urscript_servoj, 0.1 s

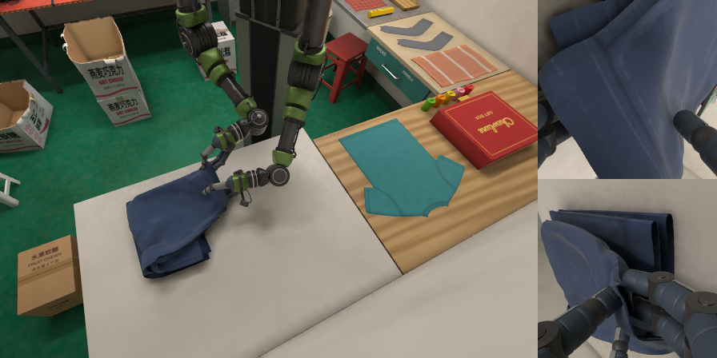R joints -70 3 68 -85 -97 -63, 397 37 102, 69 -28 -67, -55 41 -73, 0, tips 0 -10 146, 12 5 147, -12 6 147. L joints 12 -10 67 110 -66 64, 455 100 51, 45 -67 -60, 53 -34 78, 68, tips 0 43 145, 12 -42 147, -12 -42 147. Torso joints 758. Base. Camera 733 429 865, -46 -20 -87, -48 87 5
servoj([-1.2284, 0.0523, 1.1868, -1.4787, -1.6995, -1.0977]) # right
rq_move(255) # right
set_thumb([0.000, -0.010, 0.146]) # right
set_index([0.012, 0.005, 0.147]) # right
set_middle([-0.012, 0.006, 0.147]) # right
servoj([0.2125, -0.1705, 1.1763, 1.9182, -1.1474, 1.1174]) # left
rq_move(118) # left
set_thumb([0.000, 0.043, 0.145]) # left
set_index([0.012, -0.042, 0.147]) # left
set_middle([-0.012, -0.042, 0.147]) # left
set_torso([0.758])
set_base([0.000, 0.000, 0.0000])

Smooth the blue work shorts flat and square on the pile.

servoj([-1.2295, 0.0522, 1.1869, -1.4793, -1.7003, -1.0972]) # right
set_thumb([0.000, 0.022, 0.125]) # right
set_index([0.012, -0.019, 0.132]) # right
set_middle([-0.012, -0.021, 0.133]) # right
servoj([0.1764, -0.1498, 1.1640, 1.9391, -1.1159, 1.1147]) # left
set_thumb([0.000, 0.044, 0.145]) # left
set_base([0.000, 0.000, -0.0004])
